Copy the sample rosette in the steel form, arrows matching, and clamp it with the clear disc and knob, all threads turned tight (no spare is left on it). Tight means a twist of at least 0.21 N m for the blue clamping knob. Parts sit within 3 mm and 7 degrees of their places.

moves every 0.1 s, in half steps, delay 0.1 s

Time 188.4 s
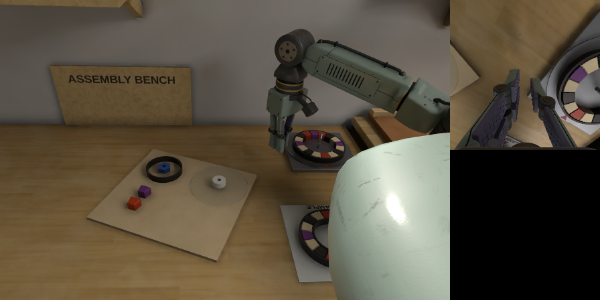C535 R537618429500600500580500561015e605576373

R375500470e417490531
R376500469e413492528
R376500469e407494525
R375500470500500500500e403496520
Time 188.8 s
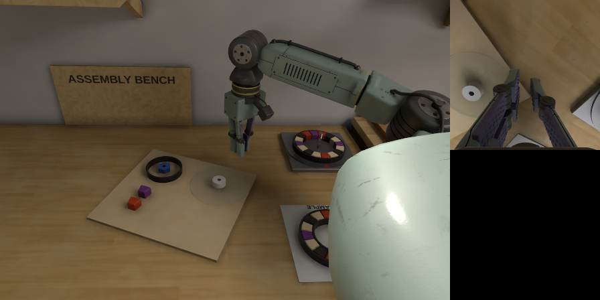C535 R512618423500600500580500561015e589574379

R377500470e400498515
R375498470e395496509
R376502469e394500503
R379502470e394502495
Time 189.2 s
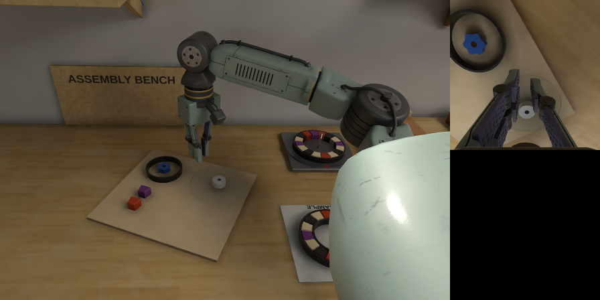C535 R486618417501600500580500561015e567573383

R387506472e399506491
R400510475e410508487
R434518484
R464522491
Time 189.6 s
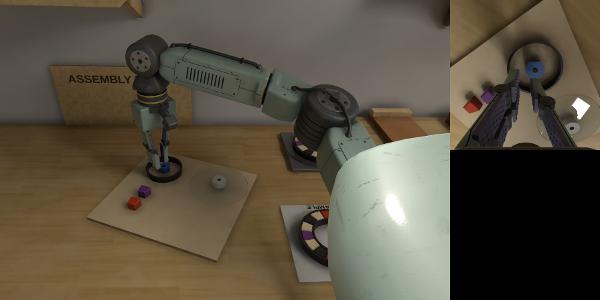C535 R462619411501600499580500560015e546574381

R490516498
hold
hold
hold
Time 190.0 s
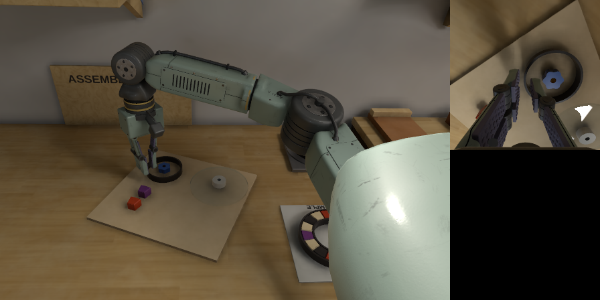C535 R458622410500600500580500560015e542576381

R500504500
R500510500
R500518500
R500524500
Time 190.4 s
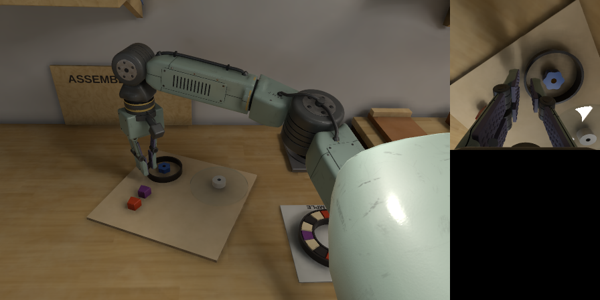C535 R458623410500600500580500561015e542576381

R500522500
R501514502
R501506502
hold
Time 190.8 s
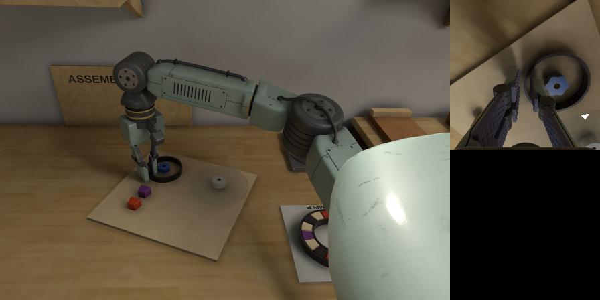C535 R458627410500600500580500561015e543578381

hold
hold
R500500500500500500485
hold
hold
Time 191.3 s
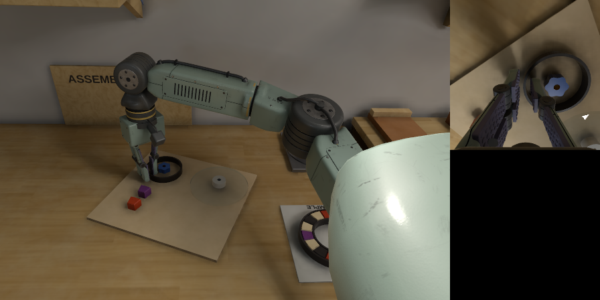C535 R458628410500600500580500561013e543579381

hold
hold
hold
hold
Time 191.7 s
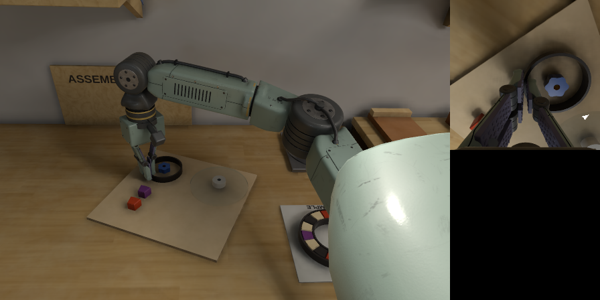C535 R458628410500600500580500560003e543579382

hold
R500494500
R500486500
R504470500
R513452504e508470494
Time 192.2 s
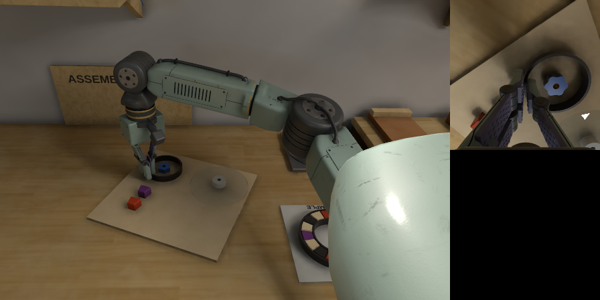C535 R458626410500600500580500560003e543578381

R537450510
R568466519
R591482525
R599490528e591494507
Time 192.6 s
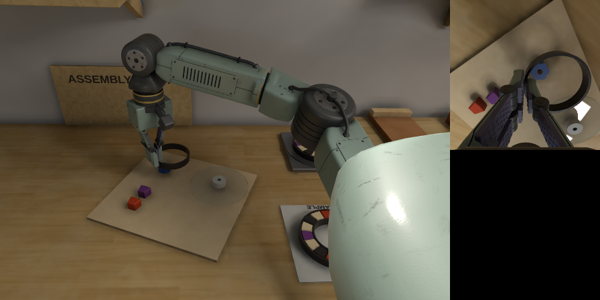C535 R465618412500600500580500561003e549573381

R599492526e589492502
R598492524e587496498
R599492526e583498496
R599494526e579498491
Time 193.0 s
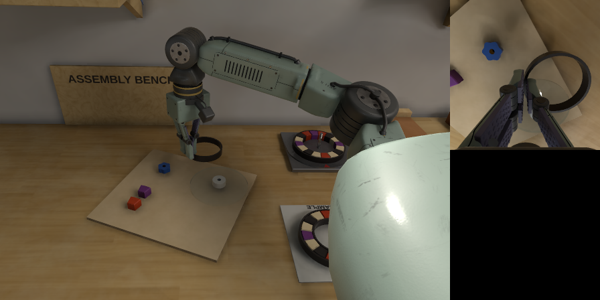C535 R485616417500600500580500561003e567572382

R597494527e575500489
R599492528e573500485
R597492527e568500483
R599492526e567502482
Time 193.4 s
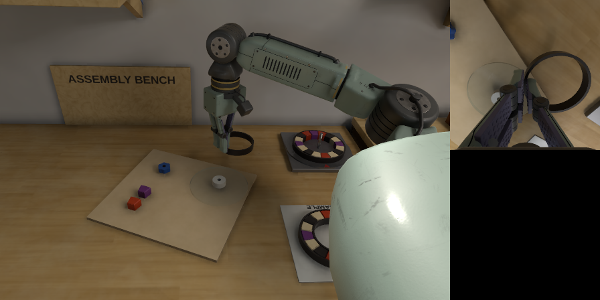C535 R505614422500600500580500561003e583572380

R599492526e563500479
R597492527e559502479
R597492527e557500475
R599492526e554500475
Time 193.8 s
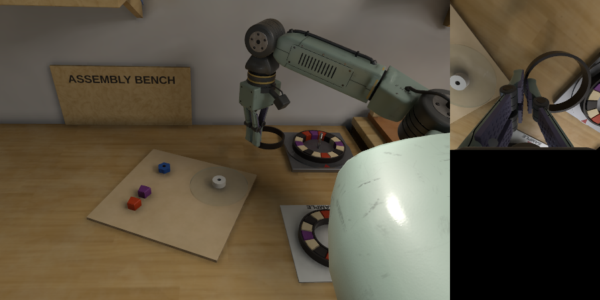C535 R526613428500600500580500561003e597573376

R596494525e548502475
R599492528e546504476
R597496527e542504476
R596498525e538504478
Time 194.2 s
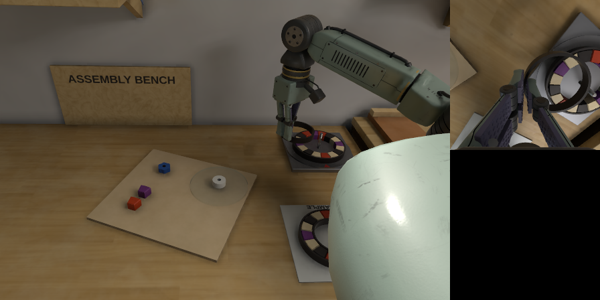C535 R546611433500600500580500561003e607573371

R578516521e533510481
R547538512
R516552505
R503542501
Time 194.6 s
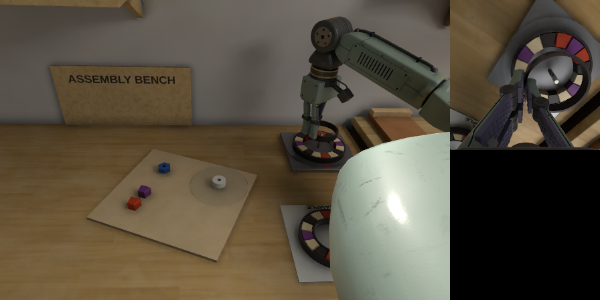C535 R562614437500600500580500560003e614575367

R500524500
hold
hold
hold
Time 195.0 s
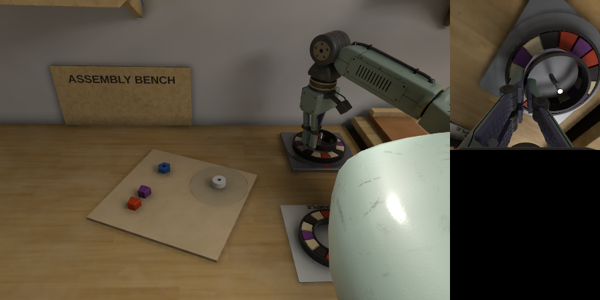C535 R562621437500600500580500561003e615579367

hold
R498504501
R498510501
R500514500
R500512500
R500510500
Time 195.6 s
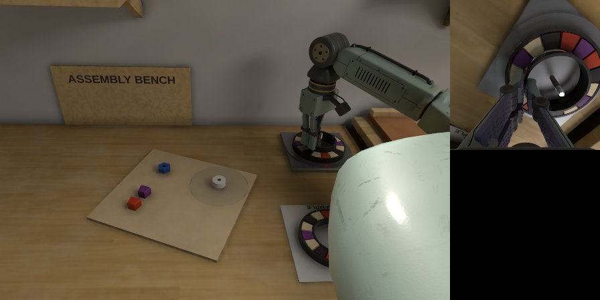C535 R562622438500600500580500560003e615580367

hold
hold
hold
R500500500500500500530
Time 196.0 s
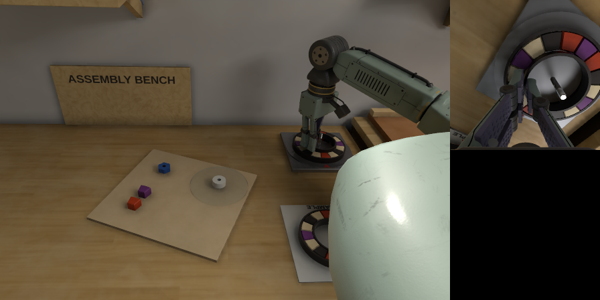C535 R562623438500600500580500560003e616580367

hold
hold
hold
hold
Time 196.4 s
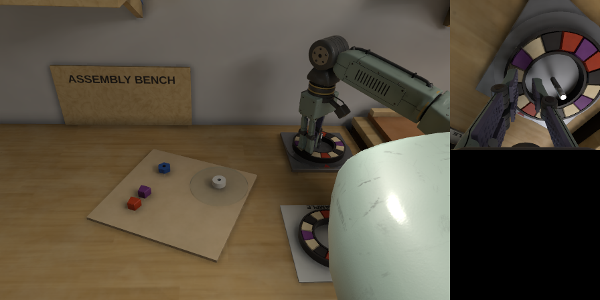C535 R562623438500600500580500560024e616580367

hold
hold
hold
R500494500
R500482500
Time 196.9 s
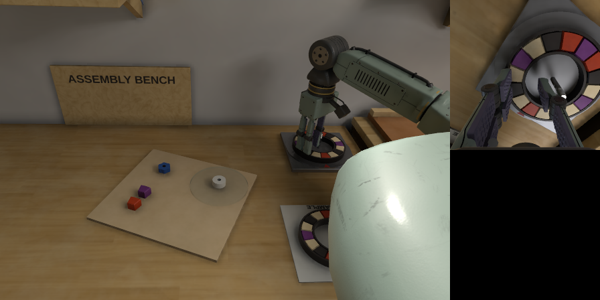C535 R562623438500600500580500560036e616580367

R487474493500496500500
R461476477500488500500e488482504
R432486463500478500500e485486505
R409492450500470500500e476492514
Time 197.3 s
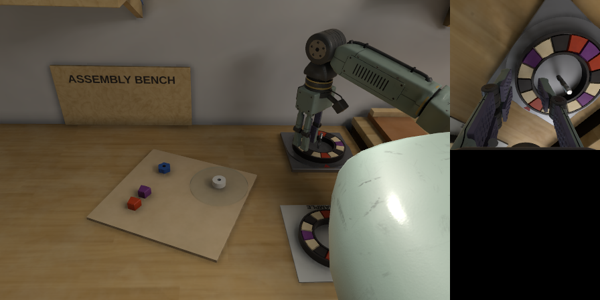C535 R557619435500600500576500565036e615578368

R397498443500466500500e470500520
R392500438498464501500e463494521
R393502440498466501500
R393500440500466500500
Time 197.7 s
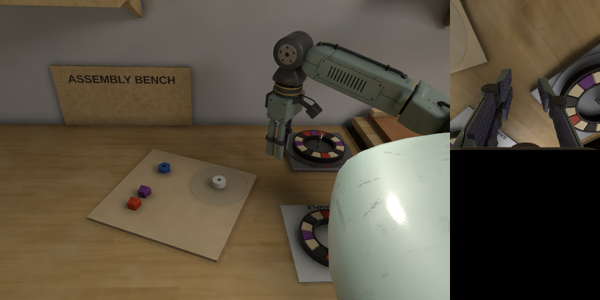C535 R536618423500600500559500581036e609577371

R393500440501466502500
R393500440499464503500e439496526
R397502443498466501500e438496525
R411504449500470500500e439496522
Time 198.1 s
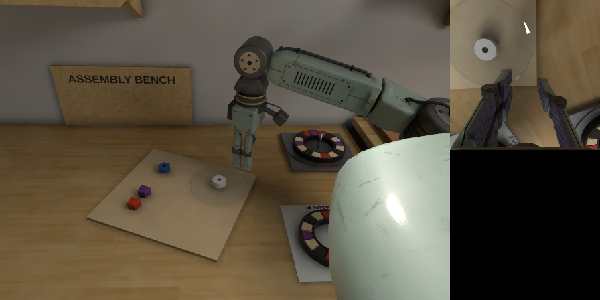C535 R514618411500600500537500593036e598577377

R430510459500476500500e448502517
R456516475498484501500
R479514490
R494508496
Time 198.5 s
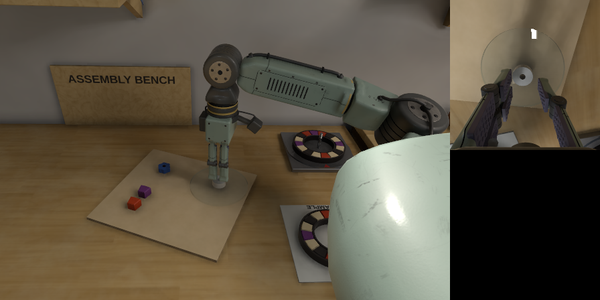C535 R502621404500600500523500597036e587577380

R499502498501500502500
hold
hold
R498506501500500500504
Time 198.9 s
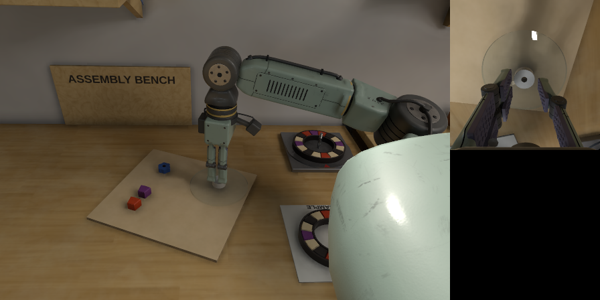C535 R501621403500600500523500597036e587577380

R497512499
R497520499
R499526498
R500524500
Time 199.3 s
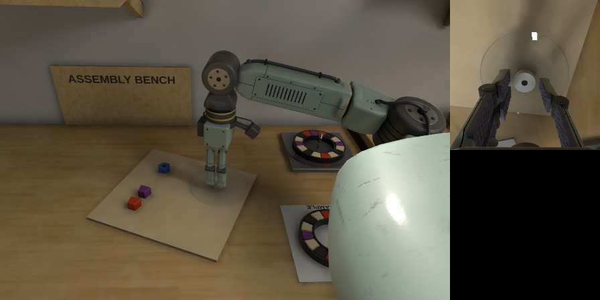C535 R501624403500600500522500597040e587578381

R500516500
R500508500
hold
hold
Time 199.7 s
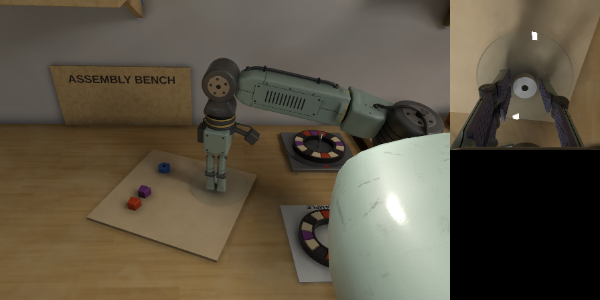C535 R501627403500600500522500597040e587581381

hold
R500500500500500500485
hold
hold
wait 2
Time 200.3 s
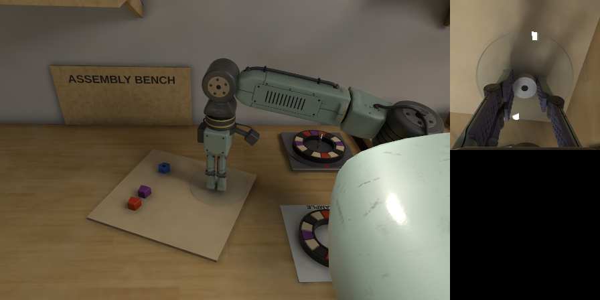C535 R501627403500600500523500597031e587581381

hold
R500494500500500500491
R500484500
R506466504500496500500e502480495
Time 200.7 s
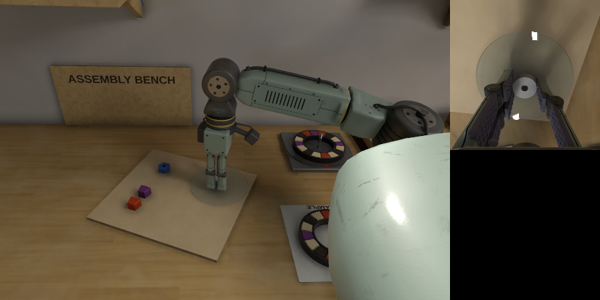C535 R501627403500600500523500597030e587581381

R518450509500490500500e507474492
R540448525500484500500e523480488
R565466539500478500500e544492484
R587482552500474500500e558476473
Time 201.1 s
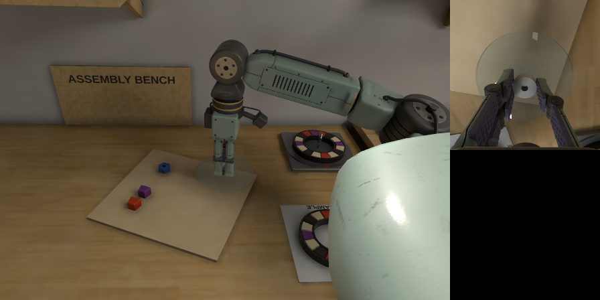C535 R506618406500600500514500599030e589577380

R593486556500472500500e560482472
R593484554500472500500e551494476
R593486556499470498500e545504479
R593486556501470497500e538508483
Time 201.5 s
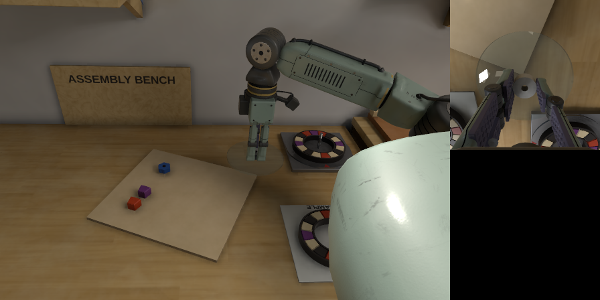C535 R525615417499600500495500600030e601574375

R593486554502470499500e536490477
R592486552502472499500e534476474
R592484552500472500500e527482477
R593486556500472500500e523498484
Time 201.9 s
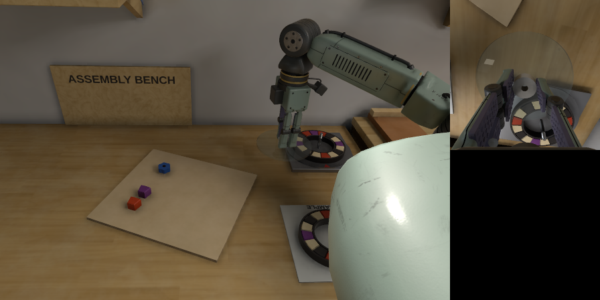C535 R544612428500600500474500597030e608573370

R593494556500476500500e516508492
R587496552502484499500e514506493
R580498547e509504495
R561498536e504502498
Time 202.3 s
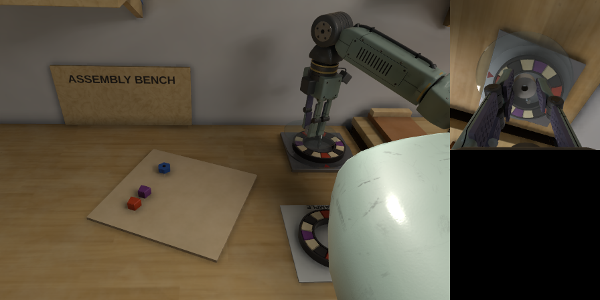C535 R563610439499600499460500592030e612573368

R542500526e502504499
R522500513e499500503
R507500505
hold
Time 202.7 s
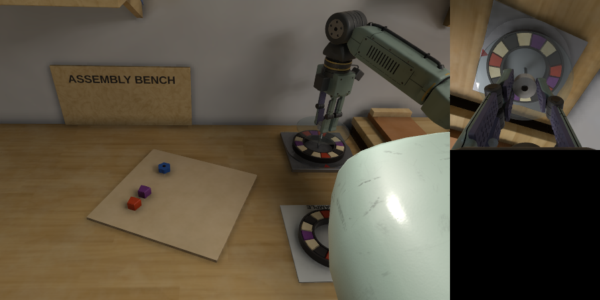C535 R571611444500600500460500592030e612574368

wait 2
R500500500
R500506500
R498510501
R497512499
